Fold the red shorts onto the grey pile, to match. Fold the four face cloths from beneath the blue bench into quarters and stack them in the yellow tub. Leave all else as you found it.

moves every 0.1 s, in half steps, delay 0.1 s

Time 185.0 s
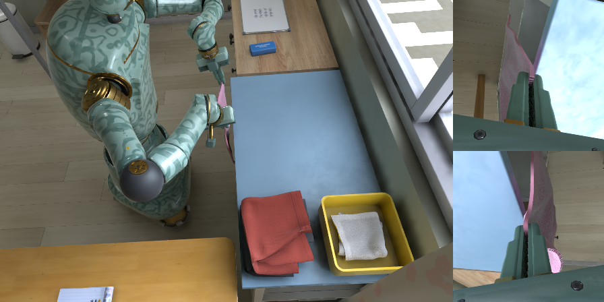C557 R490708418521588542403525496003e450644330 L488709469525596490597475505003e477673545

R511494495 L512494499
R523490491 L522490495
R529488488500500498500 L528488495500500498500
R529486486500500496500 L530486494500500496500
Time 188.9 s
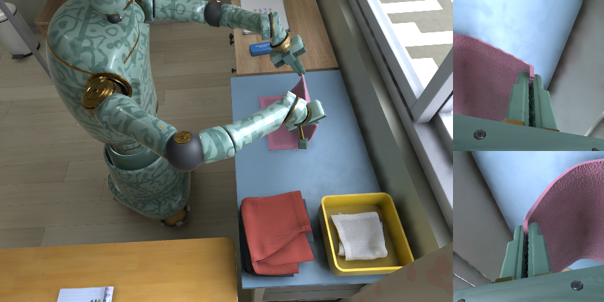C557 R562693408550576543417556496003e472645349 L560694462557582491582443504003e483669519

R471502491501492492500 L465502492501494494500
R462502488501492490500 L454502487501492492500
R462502488501492492500 L454502489501492492500
R467510492501494492500 L459510493501494492500
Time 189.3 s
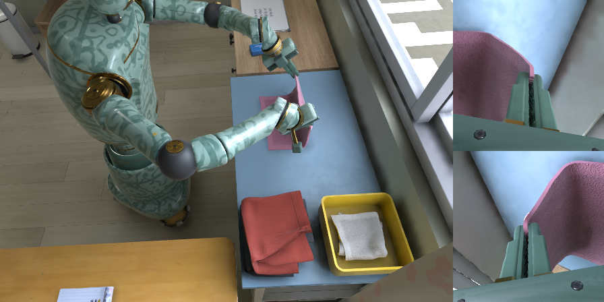C557 R557694406552573545421561493003e468646344 L553695460561579493579440507003e482672521

R469518496501498492500e477504477 L465516496501498492500
R471522495501500492500e477502479 L467522496501500492500
R471520495499500492500 L468522498501500492500
R469520496499500492500 L467522496501500492500
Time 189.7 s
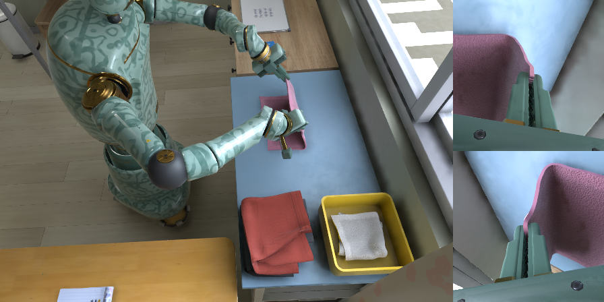C557 R551698405555569547424565492003e463647339 L546699459566575495575435508003e481677524

R469522496501500492500 L467520496501500492500
R471522497501500492500 L468520498501500492500
R471522497501500492500 L469522498501500492500
R473522497501500492500 L471524497501498494500
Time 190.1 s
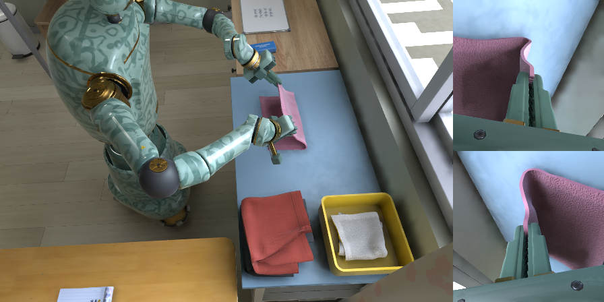C557 R545702405559566547428569492003e458649335 L539703458570571495571430507003e479682527

R475526497501500494500 L475524497501498494500
R477526497499500494500 L477526497
R477526497499500494500 L478526499501500496500
R477526497 L476526499501500494500
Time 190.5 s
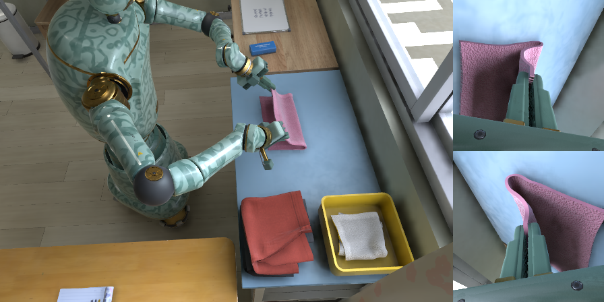C557 R540708404562563547431572493003e454653332 L534709458572569496569428508003e477686527

R477526497501500496500 L476526499
R477526497501500494500 L478526499500500496500
R477524497499500494500 L480524498500500496500
R484514498 L486514498501500496500
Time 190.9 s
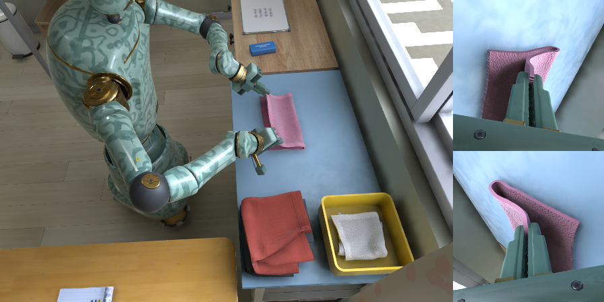C557 R535713403563561548434575493003e451657330 L529714457575566496567426507003e475691528

R494504499
hold
hold
hold
hold
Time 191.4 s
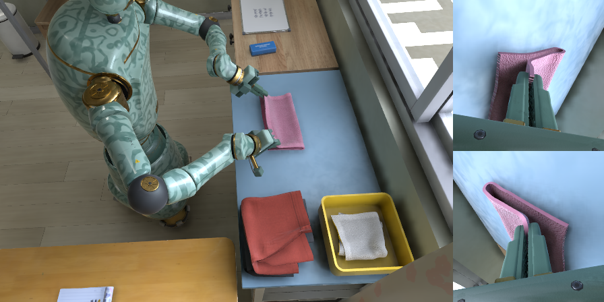C557 R534715403564560548434575493003e450658329 L528716457575566496566425507003e474692528

L498500500
R494504501 L494504501
R488510499 L490510501
R484512498 L486512502
R486510498 L486512502
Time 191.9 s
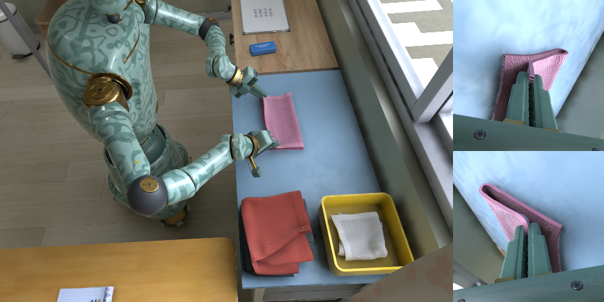C557 R532716403564560548434575493003e449659329 L527717457575565496566425507003e473693529

R492506499 L490508501
L496504500
hold
hold
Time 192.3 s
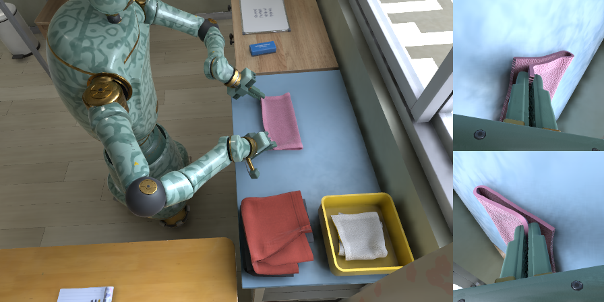C557 R531717403564560548434575493003e448660328 L526719457575566496566425507003e473694529

hold
R498496500500500500517 L498496500500500500517
R498492498 L498492502
R493498495 L496490502
R493496493 L492492503
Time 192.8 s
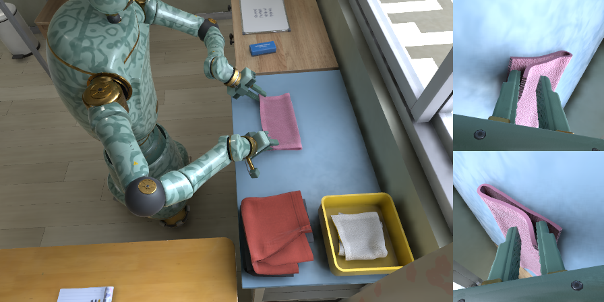C557 R531716403564560548435575493019e448659328 L525718457575566496566425507020e473694529

R488494487 L483494506
R481494480 L473494511
R479494474 L469494514
R479492474 L469494514
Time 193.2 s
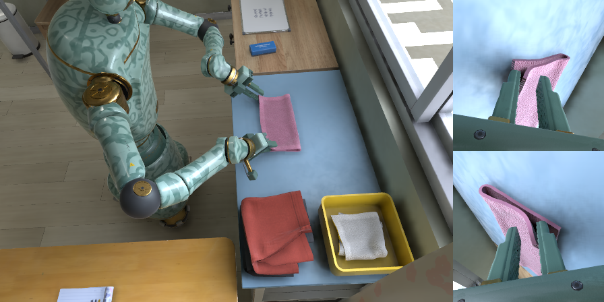C557 R529716400564560548434575493020e445659326 L522717458575566496566425507020e472695530

R485480480499500508500 L477482511499500508500
R490466487498500518500 L485466508498500518500
R491458493499500524500 L489456505497500523500
R491456495499500524500 L490456503497500523500
